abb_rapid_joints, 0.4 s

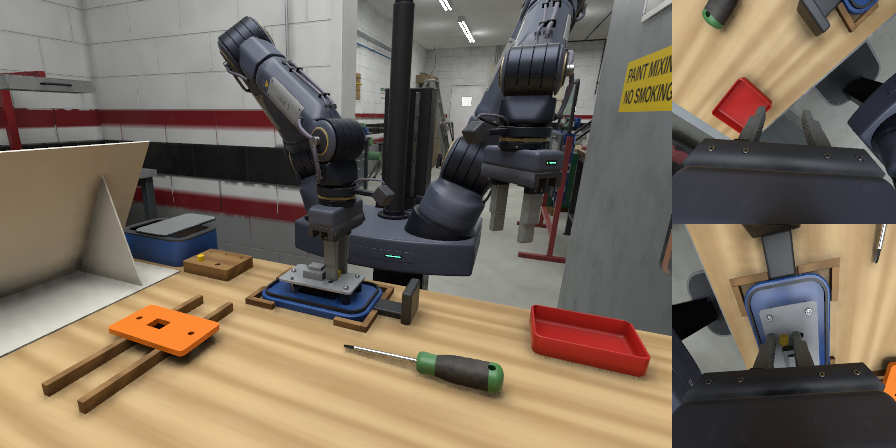R joints -14 49 27 98 -44 59 -19, 416 23 935, 0 0 -100, 100 -8 0, 24. L joints 1 6 -4 113 -23 61 -44, 367 291 1032, 0 0 -100, -76 -64 0, 52. Torso joints 539. Base. Camera 982 274 1198, -88 -39 -28, -41 91 1
T_ROB_R: MoveAbsJ [-13.9,48.5,27.4,98.5,-44.0,58.5,-19.3], vmax, fine, tool0;
T_ROB_R: g_MoveTo 24.0;
T_ROB_L: MoveAbsJ [1.1,5.5,-4.1,113.2,-22.6,61.3,-44.2], vmax, fine, tool0;
T_ROB_L: g_MoveTo 51.9;
Set_torso [539.4];
Set_base [0.0,0.0,0.0];

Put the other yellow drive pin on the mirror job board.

T_ROB_R: MoveAbsJ [-13.8,48.5,27.4,98.4,-43.9,58.6,-19.4], vmax, fine, tool0;
T_ROB_R: g_MoveTo 0.0;
Set_base [-0.1,0.0,0.0];
